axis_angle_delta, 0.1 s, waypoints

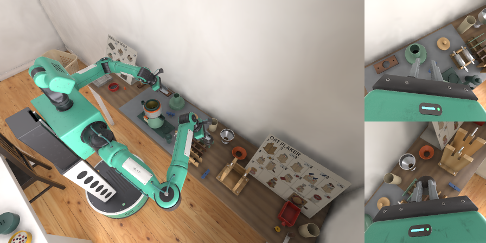R 516 -552 239, 42 -41 -81, -70 -72 0, 17. L 626 -92 219, 49 -37 -79, -63 -77 -2, 28. Base. Camera 17 -826 1158, 42 40 -81, 68 -73 -1

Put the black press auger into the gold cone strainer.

right position: -0.3 5.2 4.5; rotation: 0.01 0.01 1.00 9.0; gripper: 0.0
left position: 6.1 -0.5 -3.7; rotation: -0.18 -0.11 0.98 6.1; gripper: 8.2
base: 0.0 0.0 0.0
